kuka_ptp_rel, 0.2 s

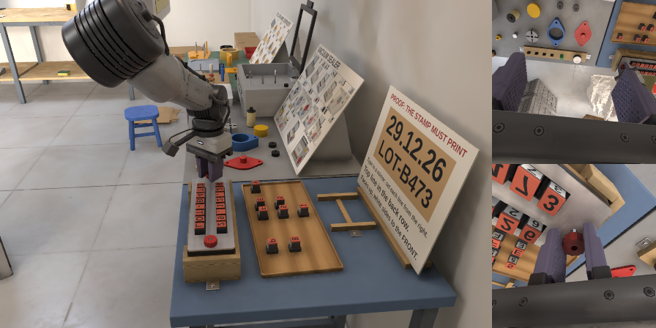R joints 45 76 -102 134 38 -61 -158, 216 -336 91, 0 0 -100, -77 64 0, 22. L joints 97 8 -82 97 98 -98 90, 444 -63 457, 0 0 -100, 0 -100 0, 94. Torso joints 392. Base. Camera 274 -1141 546, 3 88 -48, 100 -3 0

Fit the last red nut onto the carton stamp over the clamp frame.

R: PTP_REL {A1 0.45, A2 0.81, A3 0.28, A4 0.95, A5 0.62, A6 -0.48, A7 -0.40}
R: GRIP(0.5)
L: PTP_REL {A1 0.01, A2 -0.07, A3 0.00, A4 -0.10, A5 -0.02, A6 0.02, A7 -0.02}
